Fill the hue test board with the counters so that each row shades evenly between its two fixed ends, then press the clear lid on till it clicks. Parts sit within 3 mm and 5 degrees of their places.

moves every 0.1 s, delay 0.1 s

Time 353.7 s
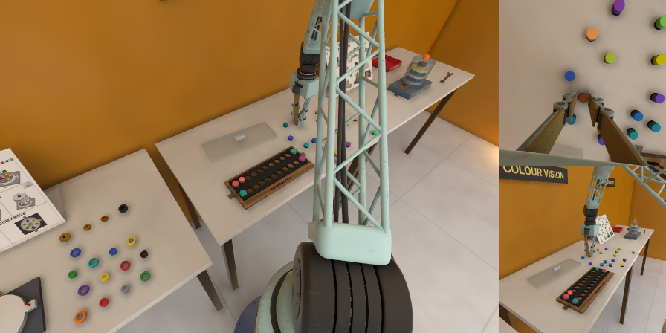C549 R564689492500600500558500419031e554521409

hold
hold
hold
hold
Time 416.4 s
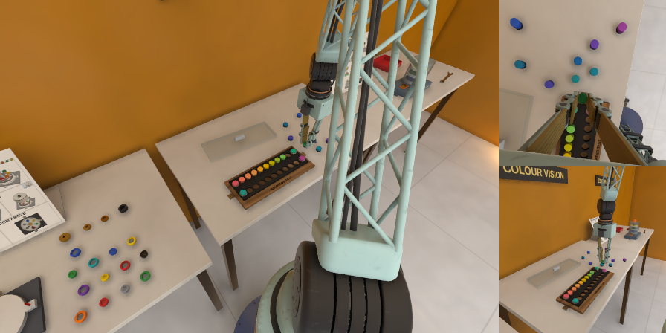C549 R562677436502600501558500419023e555487383

R459504485
R470507489
R480510493
R491510497
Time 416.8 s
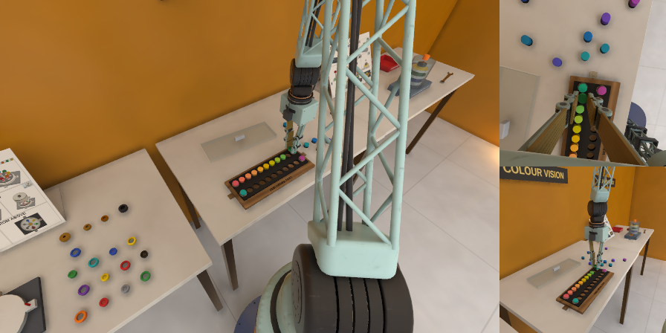C549 R547679430502600500558499419023e543486383

R497509499
R500507500
R500505500
R500503500
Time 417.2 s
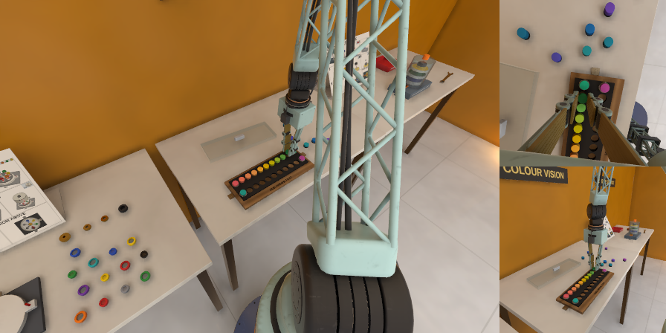C549 R545682429500600499558499419023e543488385

hold
hold
hold
R501502501
R501504501
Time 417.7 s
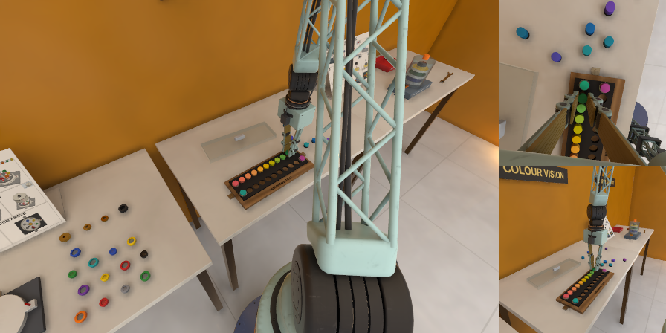C549 R545683429500600500558500419023e543489386

R501507501
R500507500500500500514
R500505500
hold
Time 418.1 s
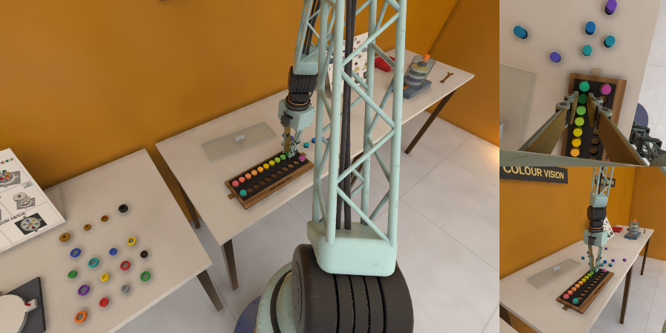C549 R545685430500600499558499419023e543491388

hold
hold
hold
R500499500
R500495500
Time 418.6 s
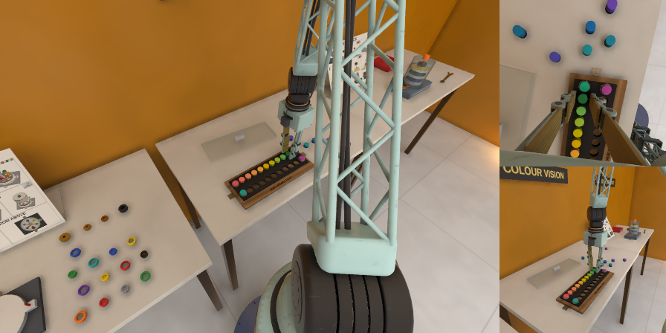C549 R545686430500600500558500419038e543491388

R501490501
R507485505
R515484512
R526489521
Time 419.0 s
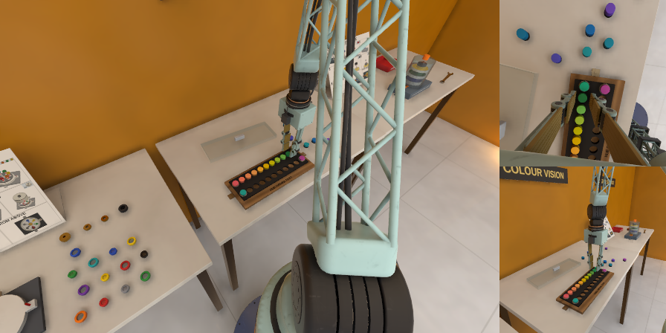C549 R546682430500600500558500419038e544488386

R535496528
R539503531
R537507529
R530510524
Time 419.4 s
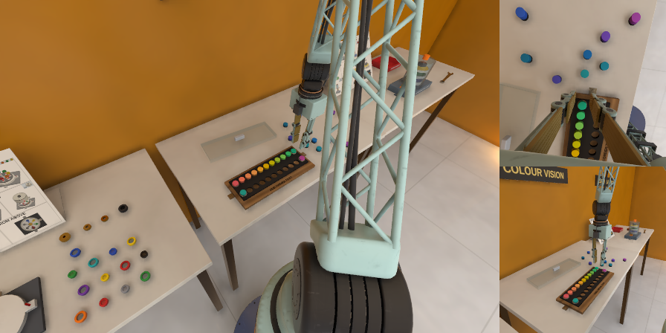C549 R559679441499600499558499419038e552491387

R522512518
R513510510
R505508504
R501504501
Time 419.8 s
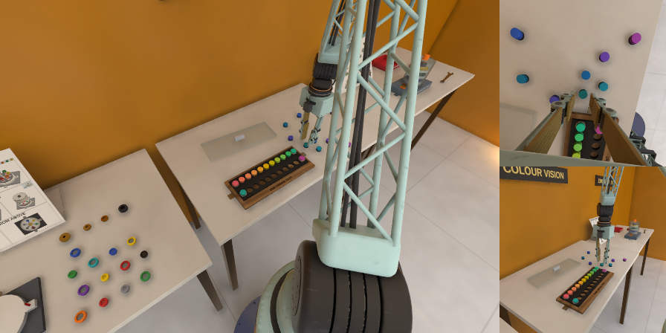C549 R569684449499600498558499419038e559497391

hold
hold
R500505500
R500510500501500500493
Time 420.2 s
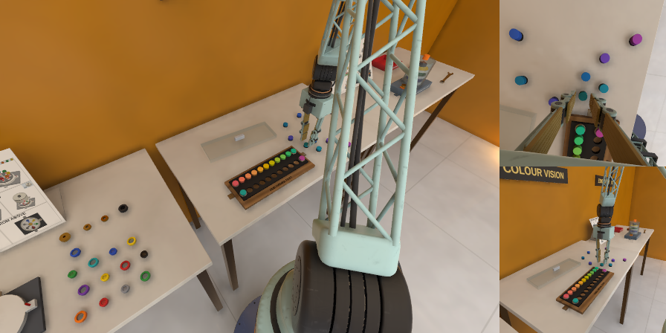C549 R569685449500600499558500419038e559498392

R500512500
R500509500
R500506500
hold
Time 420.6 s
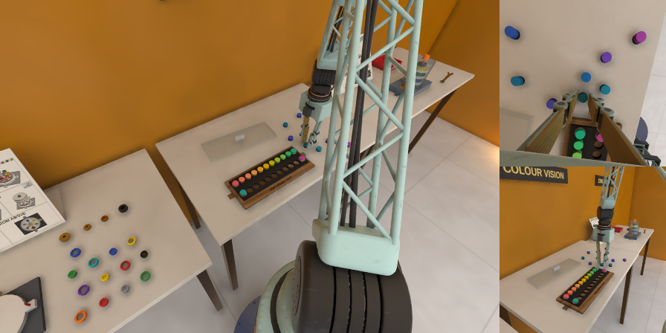C549 R569689449500600500558500419031e560500394

hold
R500499500500500500469
hold
hold
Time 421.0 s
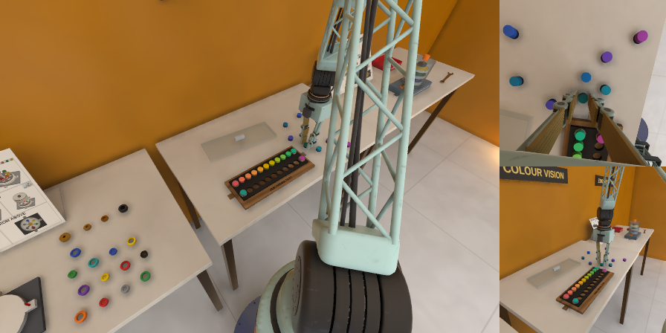C549 R569689449500600500558500419031e560501394

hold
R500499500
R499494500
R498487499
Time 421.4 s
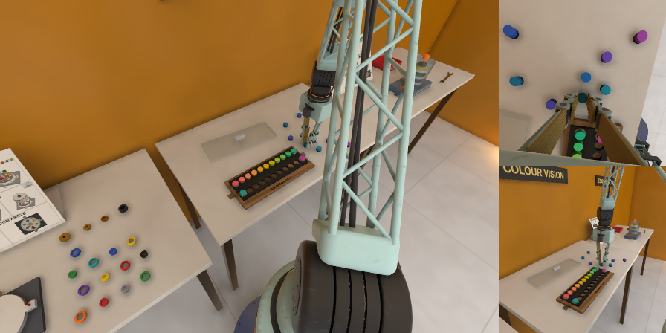C549 R570689449500600500558500419023e560500394

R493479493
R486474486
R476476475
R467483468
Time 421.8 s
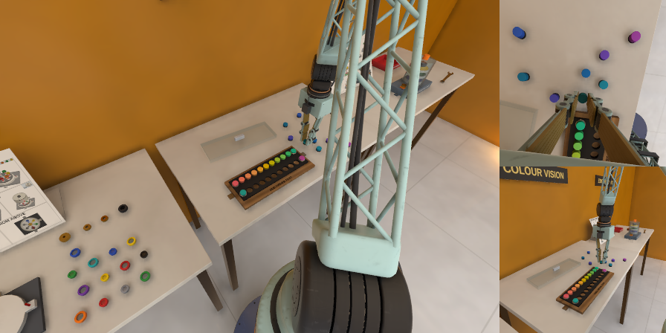C549 R567681446500600501558501419024e557494389

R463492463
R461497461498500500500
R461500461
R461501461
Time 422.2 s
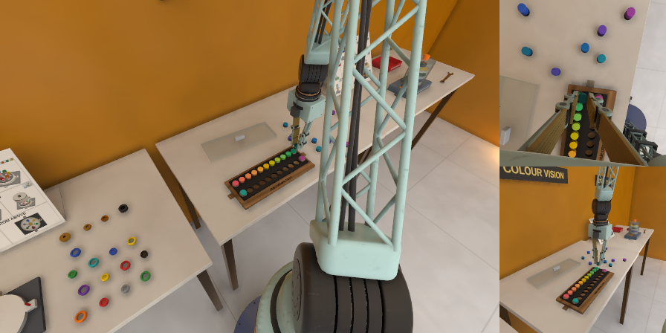C549 R552676432501600502558501419024e547484381

R462501461
R461500461
R461500461
R461500461
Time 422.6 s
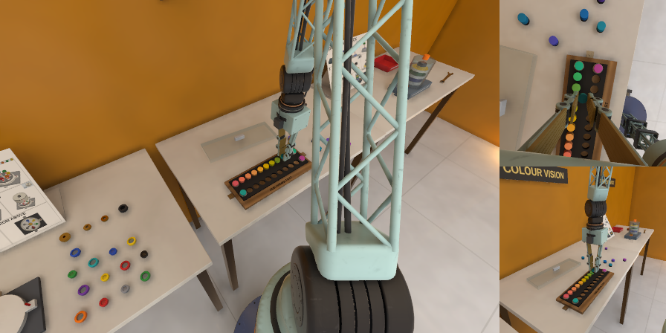C549 R536677415502600502558500419023e535480377

R462501461
R461501462
R461501462
R462501462
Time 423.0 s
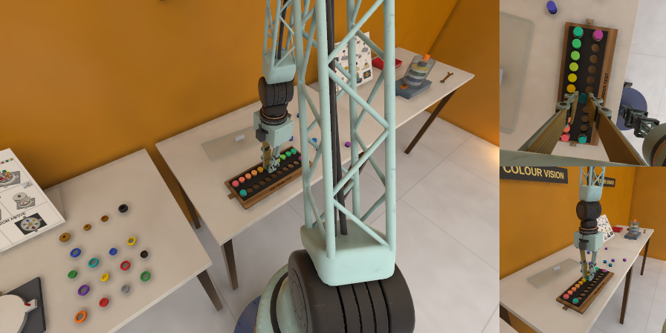C549 R519677399501600502558500419023e522477372

R466503465
R472506470
R480509478
R486512485
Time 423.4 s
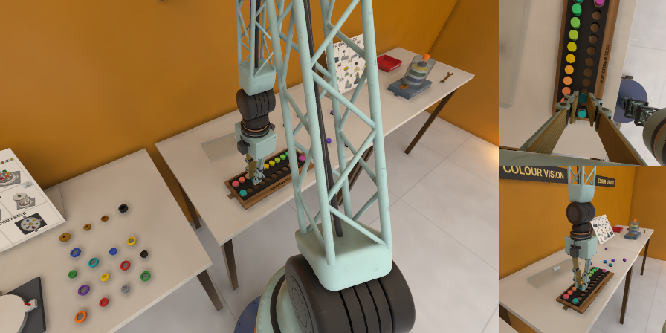C549 R505677385501600501559500419023e509476368

R494513491
R499512496
R501509499500500500500
R500505500
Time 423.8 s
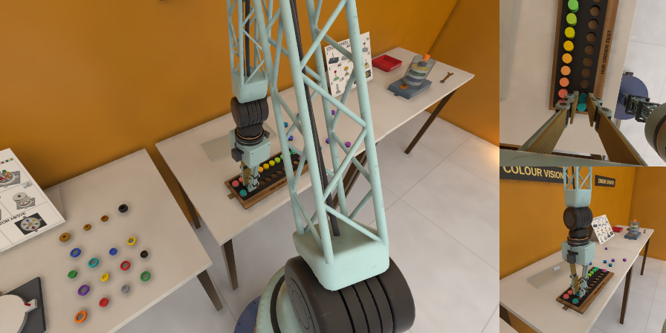C549 R501681381500600500558500419023e504479371

R500502500
hold
hold
hold
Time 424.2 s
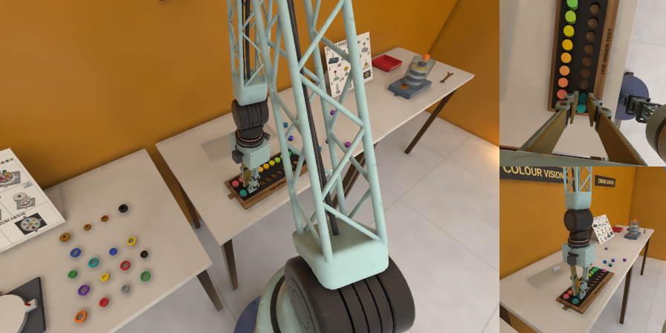C549 R501683381500600500558500419023e504481373

R500502500
R500504500
R499507500
R499507500500500499514
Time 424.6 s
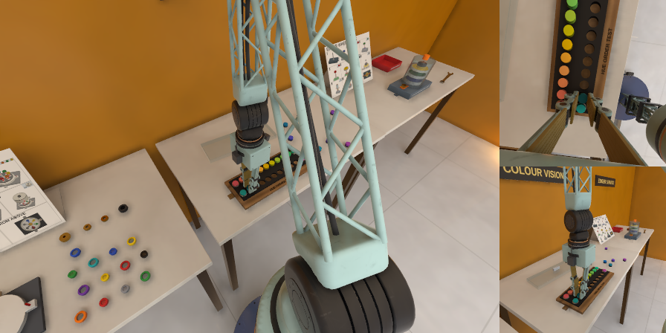C549 R501684381500600500558500419023e504481373

R500505500
R500502500
hold
R500499500
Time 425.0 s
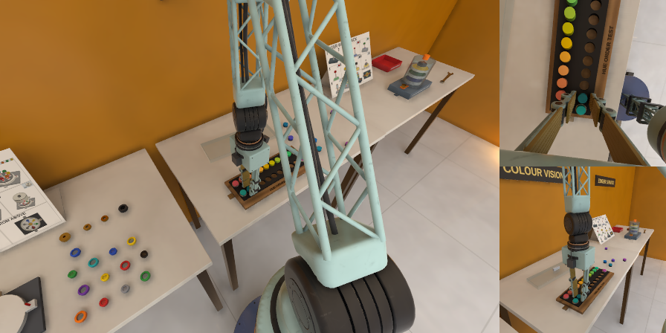C549 R501686381501600500558499419038e502483375

R501495500
R501490501
R503490502
R505493503500500500500
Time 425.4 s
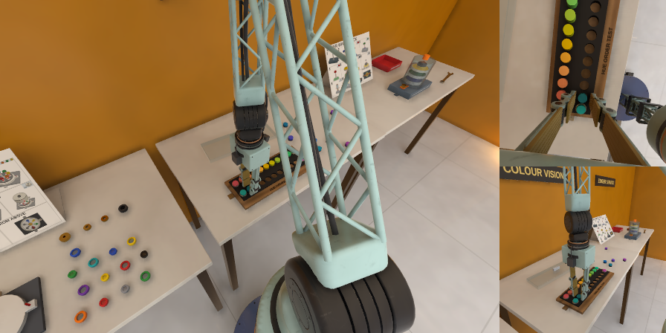C549 R501684381500600500558500419038e503481373

R505495504
R504495504
R505495504500500500500
R507495505
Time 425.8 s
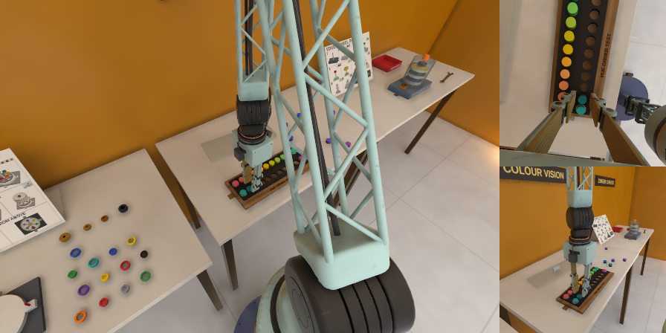C549 R503681383500600500558500419038e506479372

R517495512
R531497523
R542499531
R545500533
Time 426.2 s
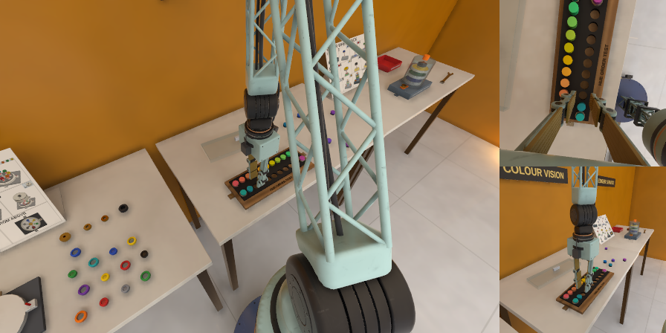C549 R510679388500600500558500419038e514477372

R545500533
R546501533
R546500533
R546500534
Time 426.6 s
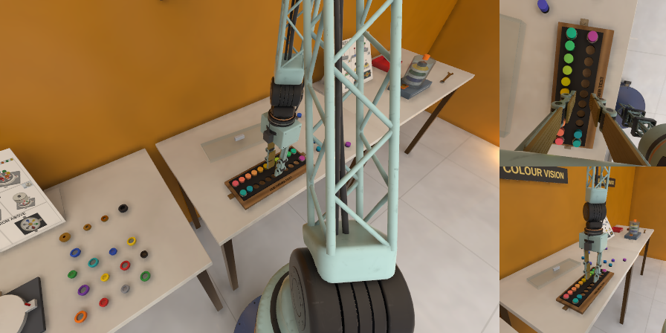C549 R529679402499600499558500419038e531479376

R546500534
R546501534
R546501533
R546500534
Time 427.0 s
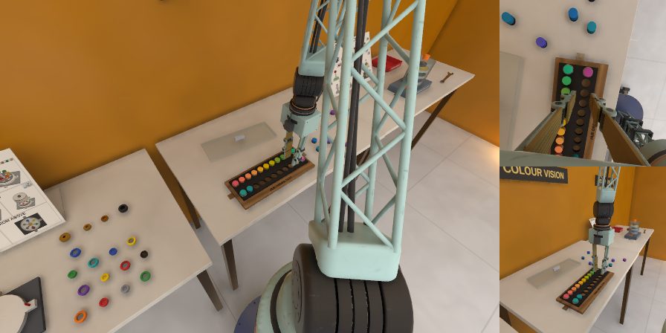C549 R548679416498600499558500419038e546482379

R545500534
R545501534
R544503533
R542506531
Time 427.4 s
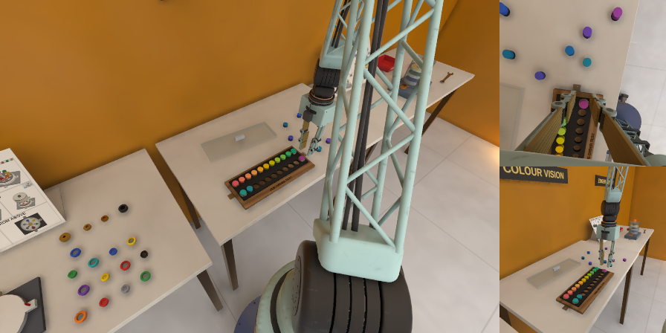C549 R567679430498600499558500419038e559487382

R534510526
R526512520
R516511512
R507508506
